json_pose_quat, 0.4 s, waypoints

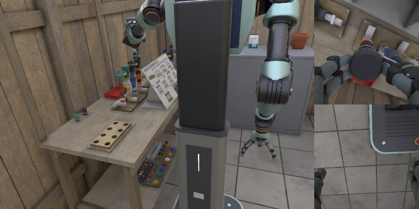R 119 -235 685, 0 0 -100, 0 100 0, 126, tips 0 -75 146, 12 74 147, -12 74 147. L 524 609 1062, 1 1 -100, -93 -36 -1, 39, tips 0 28 145, 12 -30 147, -12 -25 146. Base. Camera -896 -161 1451, 82 37 -43, 37 -92 -8
{"right": {"position": [0.119, -0.235, 0.685], "rotation": [0.000, -0.001, 1.000, 0.000], "gripper": 0.126, "thumb": [0.000, -0.075, 0.146], "index": [0.012, 0.074, 0.147], "middle": [-0.012, 0.074, 0.147]}, "left": {"position": [0.524, 0.609, 1.062], "rotation": [0.007, -0.826, 0.564, 0.000], "gripper": 0.039, "thumb": [0.000, 0.028, 0.145], "index": [0.012, -0.030, 0.147], "middle": [-0.012, -0.025, 0.146]}, "base": [0.000, 0.000, 0.000]}

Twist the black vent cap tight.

{"left": {"position": [0.524, 0.607, 1.059], "rotation": [0.001, -0.503, 0.864, 0.000], "gripper": 0.024, "thumb": [0.000, -0.007, 0.129], "index": [0.012, 0.003, 0.135], "middle": [-0.012, 0.002, 0.136]}}
